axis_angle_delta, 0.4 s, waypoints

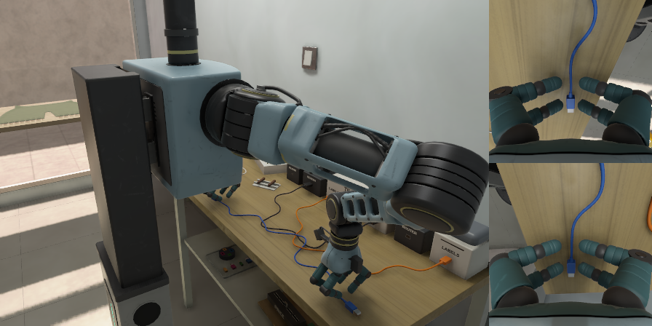R 287 -245 15, 0 0 -100, 100 -4 0, 20, tips 19 -18 109, 19 18 109, -19 18 109, -19 -18 109. L 270 307 15, 0 0 -100, -98 -18 0, 19, tips 19 18 109, 19 -18 109, -19 -18 109, -19 18 109. Base. Camera -225 -715 602, 46 80 -37, 86 -51 -2

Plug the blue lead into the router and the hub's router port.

right position: 0.1 -0.2 -2.3; rotation: -0.05 0.13 -0.99 0.9; gripper: 2.0; thumb: 0.0 0.0 0.0; index: 0.0 0.0 0.0; middle: 0.0 0.0 0.1; ring: 0.0 0.0 0.0
left position: 0.1 -0.4 -2.3; rotation: -0.02 0.13 0.99 0.8; gripper: 1.9; index: 0.0 0.0 0.0; middle: 0.0 0.0 0.0; ring: 0.0 0.0 0.0
base: 0.0 0.0 0.0
